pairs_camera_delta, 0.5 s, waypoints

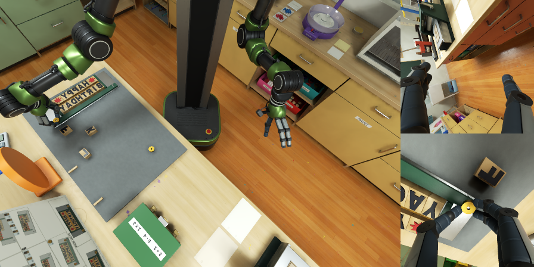R -656 -65 872, -12 44 89, -10 89 -45, 18, tips 0 -17 145, 12 18 146, -12 17 145. L 307 19 790, 8 96 26, -19 -24 95, 126, tips 0 75 145, 12 -74 147, -12 -74 147. Base. Camera 869, 10 -41 -91

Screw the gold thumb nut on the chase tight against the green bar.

R: position x=+2 y=+0 z=-1 rotation rx=-2.4 ry=+10.3 rz=+20.3 grip=-17 thumb thumb_x=+0 thumb_y=+10 thumb_z=-4 index index_x=+0 index_y=-7 index_z=-2 middle middle_x=+0 middle_y=-2 middle_z=+0 | L: position x=+0 y=+1 z=+0 rotation rx=+0.6 ry=-0.2 rz=+0.0 index index_x=+0 index_y=+0 index_z=+0 middle middle_x=+0 middle_y=+0 middle_z=+0 | base forward=+0 left=+0 turn_left=+0.0
